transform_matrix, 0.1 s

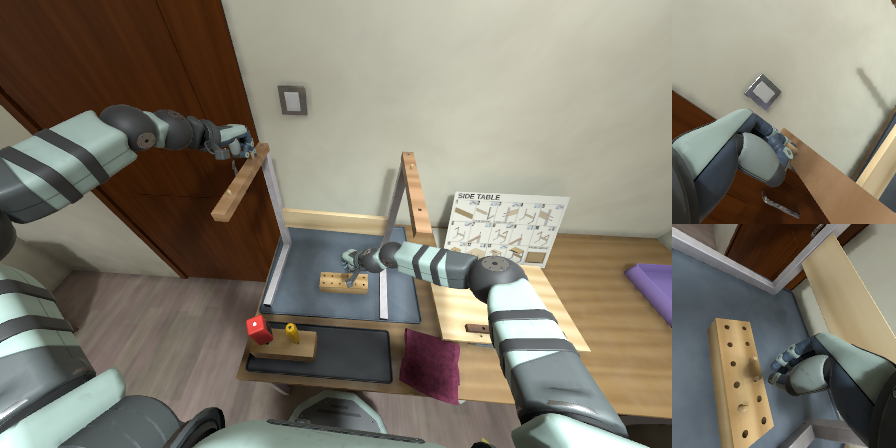R 558 2 106, 1 0 -100, 79 62 0, 2, tips 12 32 104, 19 47 106, 6 46 105, -9 34 55. L 651 285 498, 31 -20 -93, -89 27 -36, 0, tips 18 -37 67, 14 -43 105, 5 -36 62, -8 -34 55. Base. Head 6 48. Camera 131 8 821, 67 6 -74, 10 -100 0
right matrix: -0.616 0.788 0.007 0.558 0.788 0.616 -0.003 0.002 -0.007 0.003 -1.000 0.106; gripper: 0.002; thumb: 0.012 0.032 0.104; index: 0.019 0.047 0.106; middle: 0.006 0.046 0.105; ring: -0.009 0.034 0.055
left matrix: -0.325 -0.892 0.313 0.651 -0.941 0.273 -0.201 0.285 0.094 -0.360 -0.928 0.498; gripper: 0.000; thumb: 0.018 -0.037 0.067; index: 0.014 -0.043 0.105; middle: 0.005 -0.036 0.062; ring: -0.008 -0.034 0.055
base: 0.000 0.000 0.000
head: 0.097 0.835

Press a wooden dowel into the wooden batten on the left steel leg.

right matrix: -0.616 0.788 0.006 0.559 0.788 0.616 -0.004 0.003 -0.007 0.002 -1.000 0.106; middle: 0.006 0.047 0.105
left matrix: -0.322 -0.901 0.292 0.648 -0.942 0.274 -0.194 0.285 0.095 -0.337 -0.937 0.497; index: 0.015 -0.041 0.104
